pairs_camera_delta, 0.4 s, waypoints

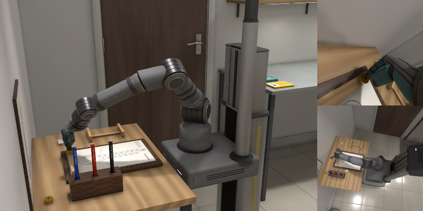R -334 158 1301, -3 93 37, -71 -28 65, 0, tips 9 47 96, 14 50 105, 4 51 105. Base. Camera 613, -1 -95 -32

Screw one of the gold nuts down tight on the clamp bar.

position x=+5 y=-20 z=-31 rotation rx=+1.0 ry=-11.1 rz=-4.8 grip=+25 thumb thumb_x=+4 thumb_y=-28 thumb_z=+8 index index_x=+3 index_y=+10 index_z=+0 middle middle_x=+0 middle_y=+9 middle_z=+0 | base forward=+0 left=+0 turn_left=+0.0
